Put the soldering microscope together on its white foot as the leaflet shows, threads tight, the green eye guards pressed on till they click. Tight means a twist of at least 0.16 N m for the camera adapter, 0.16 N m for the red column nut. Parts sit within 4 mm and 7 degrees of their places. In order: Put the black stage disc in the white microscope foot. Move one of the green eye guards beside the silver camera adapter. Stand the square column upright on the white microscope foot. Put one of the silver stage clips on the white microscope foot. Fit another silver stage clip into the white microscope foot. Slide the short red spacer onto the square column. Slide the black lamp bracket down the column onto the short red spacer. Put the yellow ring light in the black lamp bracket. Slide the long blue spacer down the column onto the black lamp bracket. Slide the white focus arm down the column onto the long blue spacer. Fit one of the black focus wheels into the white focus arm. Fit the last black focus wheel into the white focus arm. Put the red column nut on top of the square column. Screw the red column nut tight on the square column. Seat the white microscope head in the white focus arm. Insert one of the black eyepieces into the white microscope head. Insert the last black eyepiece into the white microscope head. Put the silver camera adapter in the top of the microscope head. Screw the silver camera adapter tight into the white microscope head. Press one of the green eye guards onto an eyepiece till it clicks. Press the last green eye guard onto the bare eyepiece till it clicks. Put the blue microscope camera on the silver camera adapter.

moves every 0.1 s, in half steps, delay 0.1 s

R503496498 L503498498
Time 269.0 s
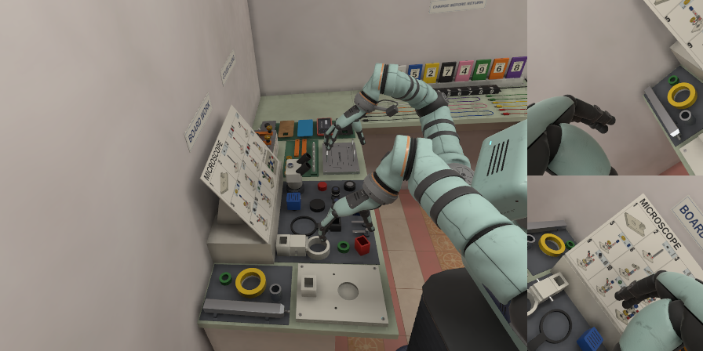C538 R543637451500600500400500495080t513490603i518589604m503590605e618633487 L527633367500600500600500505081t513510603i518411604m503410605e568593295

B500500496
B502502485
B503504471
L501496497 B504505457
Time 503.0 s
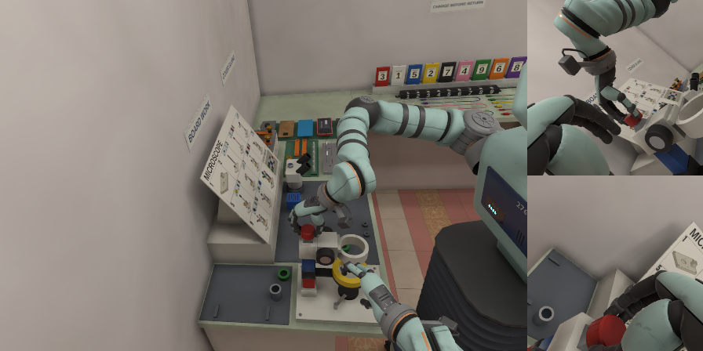C538 R507654387498600501415498553028t513518604i518558605m504560605e554608445 L528654348470577556535564431054t512494605i517427605m503427605e599663263

R505494501498558501500
R505494501500520500500
hold
hold
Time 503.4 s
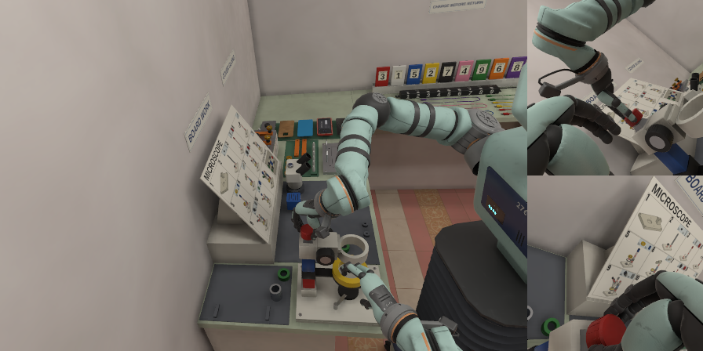C538 R507654387498600501432497573028t513518604i518558605m504561605e556604438 L528654348470577556535564431054t512494605i517427605m503427605e599663263

R507494500499496498500t500503500i500496500
R507494500499486498500t500501500i500499500m500499500
R507496500499452498500t500499500i500500499m500501500e486536543 Le495502503
R507496500501418497500t499499500i500501500m500501500
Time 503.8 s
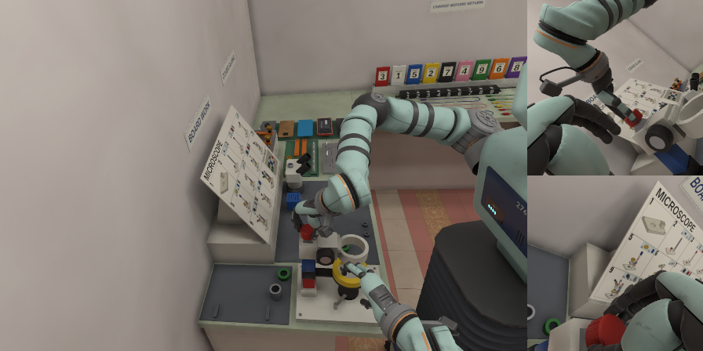C538 R507653387498600501420498561030t514518604i518560606m504561605e555607442 L528654347470577557535564431054t512494605i517427605m503427605e599663263

R504496502502404499500t499498500i500501500m500502500
R504498502500402500500t499497500i500501500m500502500
R505498501502402499500t500495500i500505500m500505500
R504498502502400499500i500506499m500503500
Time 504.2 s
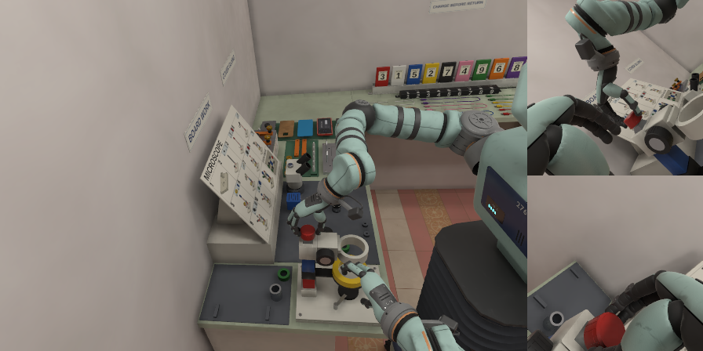C538 R508653387498600501400498491036t513515604i518563606m503564605e553622460 L528653348470577556535564431054t512494605i517427605m503427605e599663263

R502498503502400499500t500497500i500504500
R502498503502400499500e505564527
R504498502501400497500
R503500501501402497500
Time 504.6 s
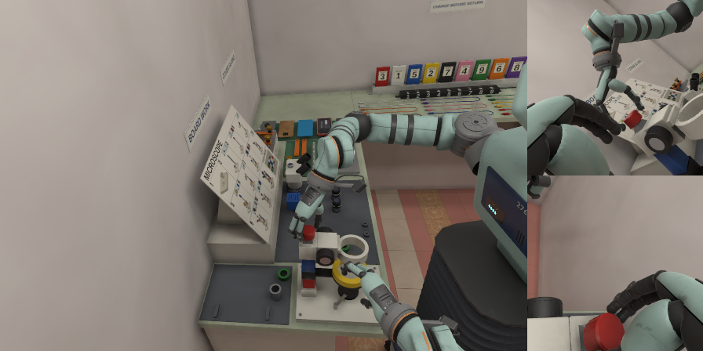C538 R508653387498600501434500425042t513512604i518567606m503566605e554634467 L528654348470577556535564431054t512494605i517427605m503427605e599663263

R501498502500402500500
R502498503500400500500
R504498502503400501500
R503496501503400501500
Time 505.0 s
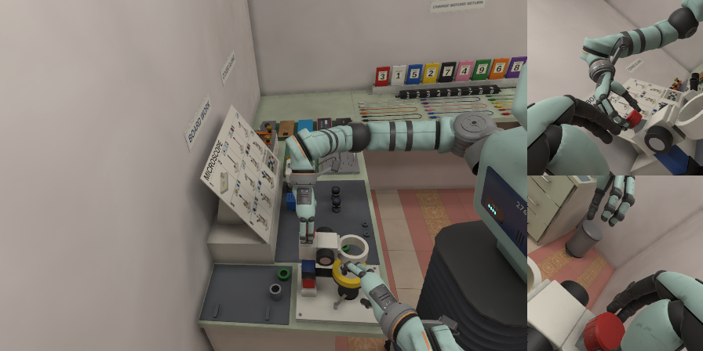C538 R508653388498600501502501400042t513512604i518567606m503566605e552637459 L528654348470577556535564431054t512494605i517427605m503427605e599663263

R503496501502400499500
R503496501500408500500
R503498501501442502500
hold
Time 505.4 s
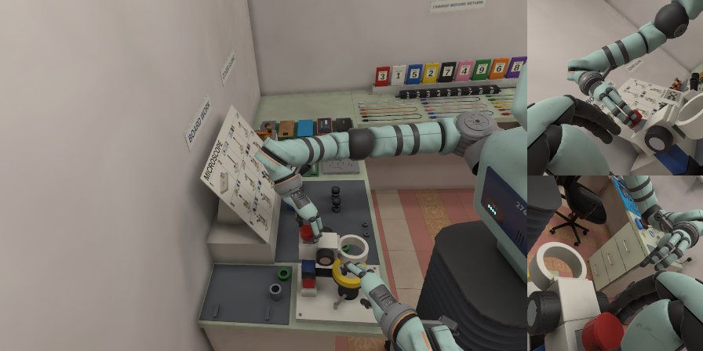C538 R508653387499600499561500420042t513512604i518567606m503566605e550631442 L528654347470577556535564431054t512494605i517427605m503427605e599663263

hold
hold
hold
R504496502
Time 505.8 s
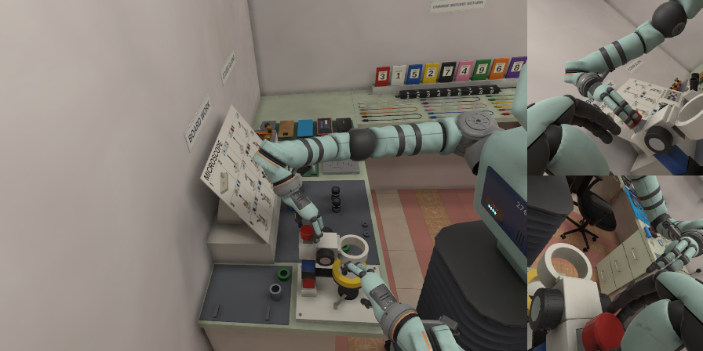C538 R508653388498600500561501421042t513512604i518567606m503566605e550630441 L528653348470577556535564431054t512494605i517427605m503427605e599663263

Rt500506500i500495500m500495500
R504498502499506503500
Ri500494500m500495500
R503496505500504500500t500499500i500494500m500495500
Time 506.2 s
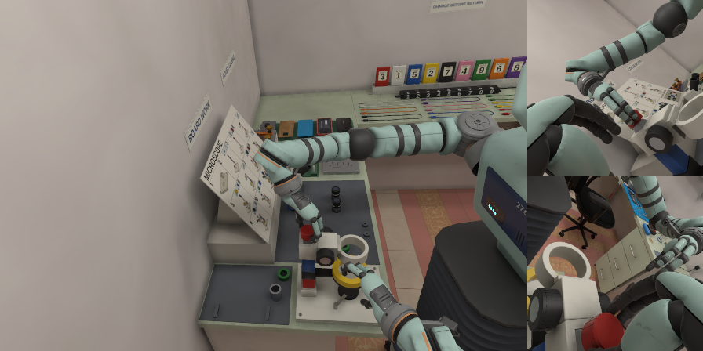C538 R508653387497600500559502419033t513516605i518562606m504562605e550631443 L528654348470577557535564431054t512494605i517427605m503427605e599663263

Rt500499500i500493500m500495500
Rt500501500i500497500m500499500
R504498502t500506499i500497499
Rt500508499i500497499m500500499
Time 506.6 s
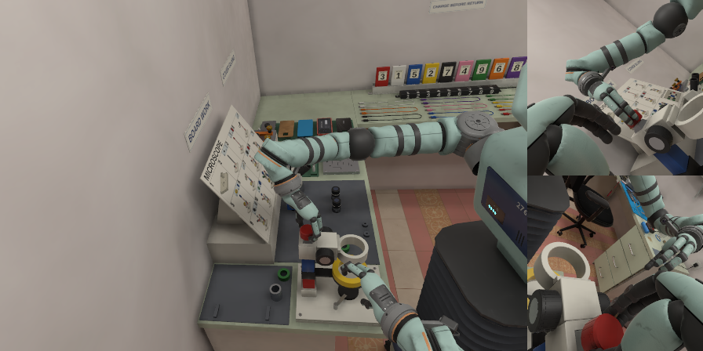C538 R508653387498600500558502419032t513515605i518560606m504560606e550631443 L528654347470577557535564431054t512494605i517427605m503427605e599663263

R502496503498522501500t500508499i500495499m500498499
R504496502498562501500t501507499
R504496502498590501500e509542578
R504496502497598499500
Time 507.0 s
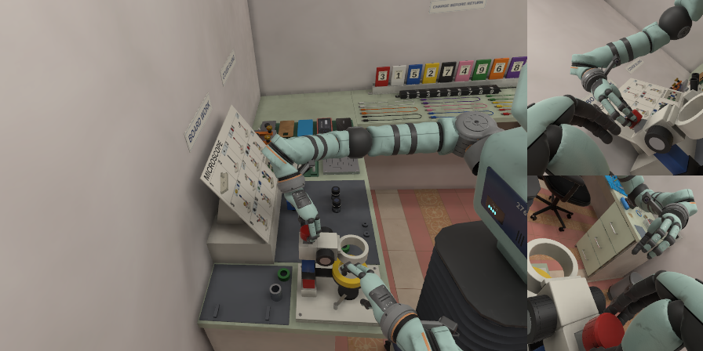C538 R508653387497600501531502405031t512517604i518560606m504560605e551634450 L528654348470577557535564431054t512494605i517427605m503427605e599663263

R504496502496600500500
R503498501497600502500
R503498501497600502500
R503496501496600500500
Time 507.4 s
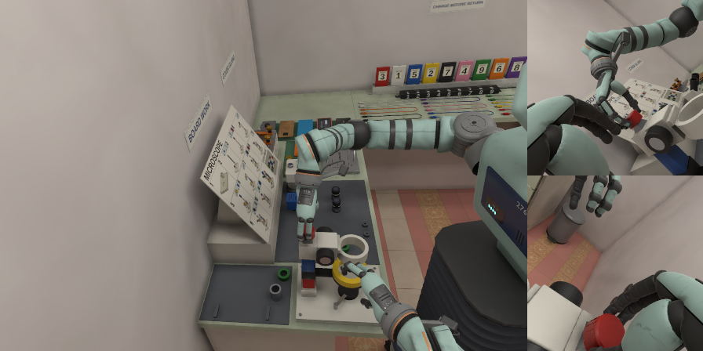C538 R508653387497600501449500414030t512517604i518559606m503560605e554636466 L528653348470577556535564431054t512494605i517427605m503427605e599663263

R501496502496600500500e500462500
R501496502498600501500
R503496501498600501500
R503496501498600501500
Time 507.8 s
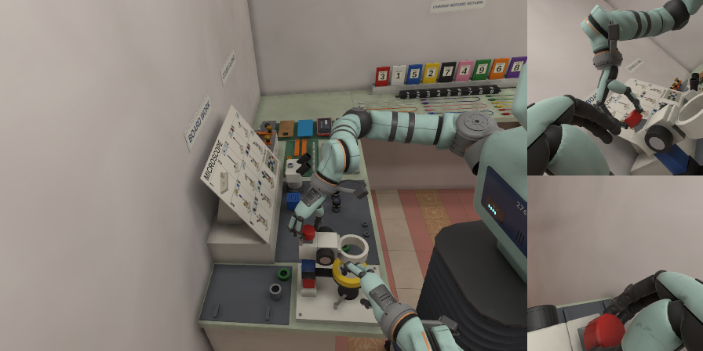C538 R508653387498600501404498472030t512517604i518559606m503561605e554625464 L528654348470577556535564431054t512494605i517427605m503427605e599663263

R501496502498600501500
R501496502498600501500t503506499i499495499m500496499
R504496502500600500500
R504496502500600500500
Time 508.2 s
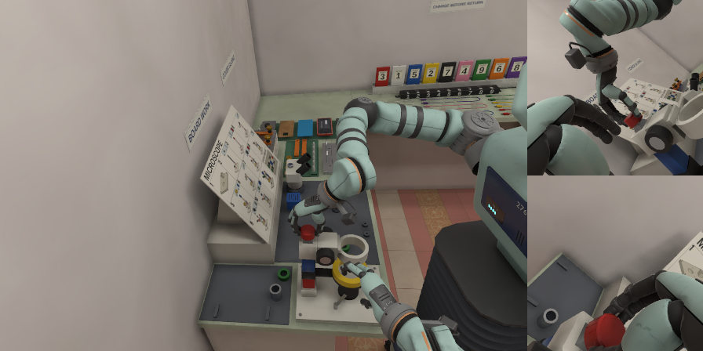C538 R507654387498600500411498545030t513518604i518559606m503561605e554610448 L528654348470577556535564431054t512494605i517427605m503427605e599663263

R504494502501578502500
R504494502501538502500
hold
R504494502500502500500
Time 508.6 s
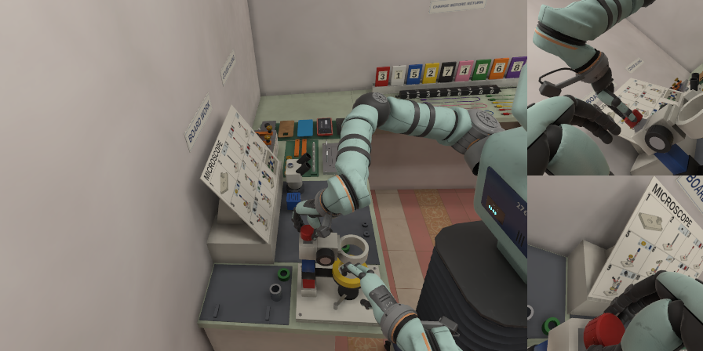C538 R507653387498600501432498573030t514518604i518560606m503561605e556604438 L528654347470577557535564431054t512494605i517427605m503427605e599663263

Rt500504500i499496499
hold
hold
R504496502500496500500t500503499i500497499m500498499
R504496502500486500500t500501500i500499500m500499500
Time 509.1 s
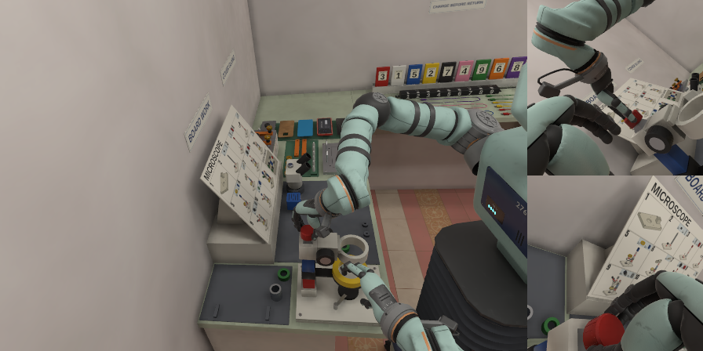C538 R507653387498600501432498573030t514517605i517560606m503560605e556604438 L528654348470577556535564431054t512494605i517427605m503427605e599663263

R505496501500452500500t500499500i500501500m500501500e485536546 Le498502501
R505496501502418499500t500499500i500501500m500501500
R504498502502404499500t500498500i500501500m500502500
R504498502502402499500t500497500i500501500m500503500
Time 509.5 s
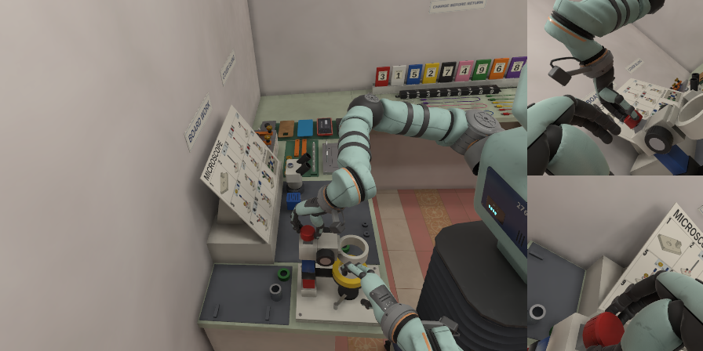C538 R508653387498600501407498537033t514516605i518562606m503562606e553614452 L528653348470577557535564431054t512494605i517427605m503427605e599663263

R504498502502402499500t500495500i500506500m500505500
R504498502502400499500t499497500
R504498502502400499500
R502498503500400500500i500501500
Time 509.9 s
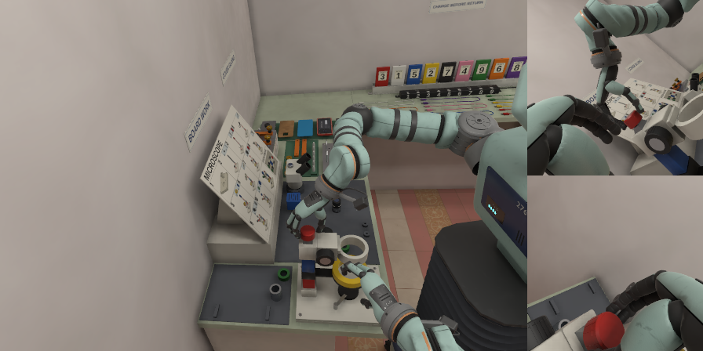C538 R508653387498600501407499464042t514512605i518567606m503567606e554628465 L528654348470577556535564431054t512494605i517427605m503427605e599663263

R502498503502400499500e502556511
R502498503502400499500
R504498502502402499500
R503498501503402501500
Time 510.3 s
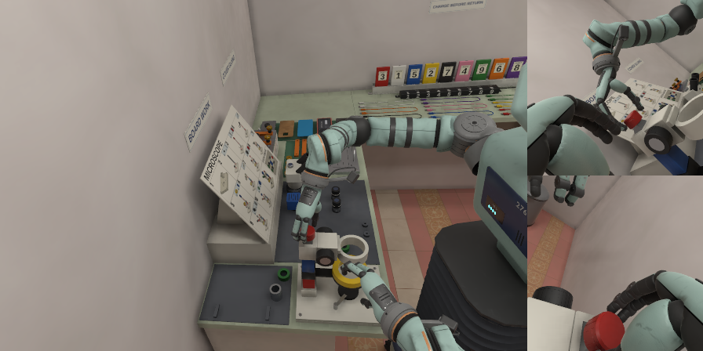C538 R508653387498600501449500414042t513512605i518567606m503567606e554636466 L528654348470577556535564431054t512494605i517427605m503427605e599663263

R503498501503400501500
R504496502502400499500
R504498502502400499500
R503496501501408502500
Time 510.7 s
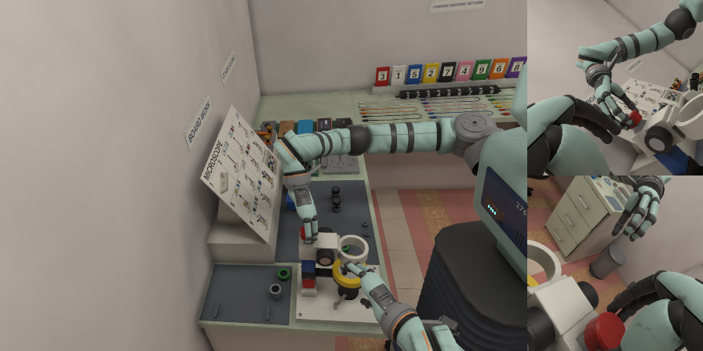C538 R508653388498600500530501405042t513512605i518567606m503567606e551635450 L528654348470577556535564431054t512494605i517427605m503427605e599663263

R503496501501442502500
hold
hold
hold
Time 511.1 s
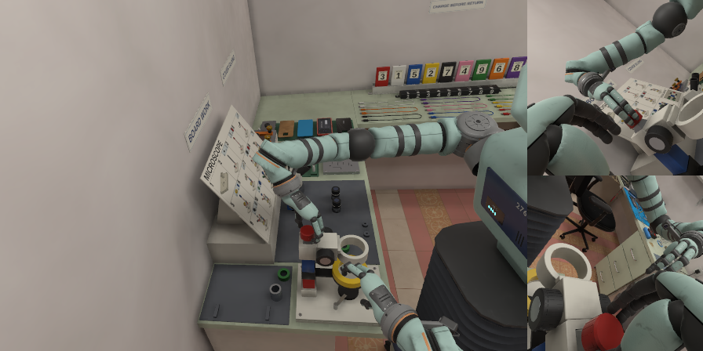C538 R508653387498600499562501421042t513512605i518567606m503567606e550631442 L528654347470577557535564431054t512494605i517427605m503427605e599663263

hold
hold
R503498501501504502500t500505500i500494500m500494500
R501500502501506502500
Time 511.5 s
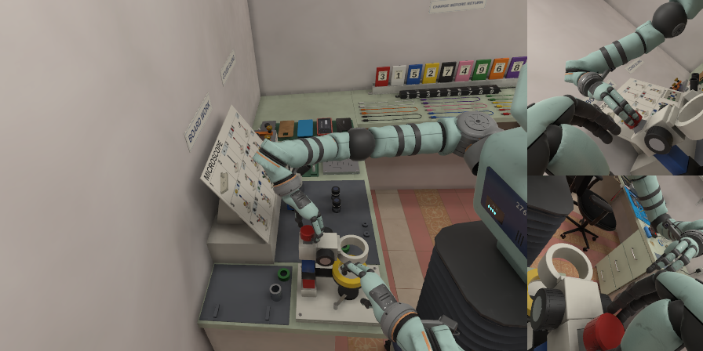C538 R508653387498600500561501421042t513512605i518567606m503567606e550631442 L528654348470577556535564431054t512494605i517427605m503427605e599663263

R502500503500504500500t500505500i500493500m500494500
R504498502t499505500i500492500m500494500
Ri500492500m500494500
Rt500500499i500496499m500499499
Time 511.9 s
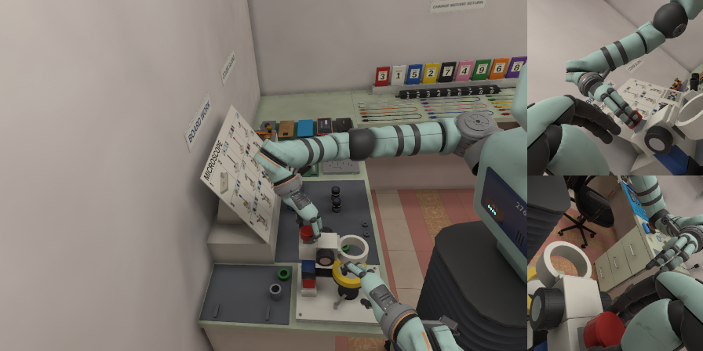C538 R508654387498600500559502419030t513516605i518559607m503559606e550631443 L528654348470577556535564431054t512494605i517427605m503427605e599663263

Rt501505499i500495498m500499499
R502498503500508500500t501507499i500495498
R502496503500542500500
R504496502498580501500
R504496502497596502500
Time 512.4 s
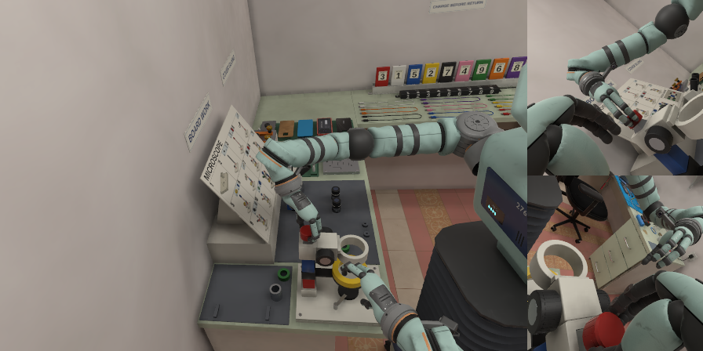C538 R508654387498600501547502412030t513517605i518559606m503559605e550633447 L528654347470577557535564431054t512494605i517427605m503427605e599663263

R504496502497600502500e514524571
R503496501496600500500
R503496501496600500500
R503496501497600502500
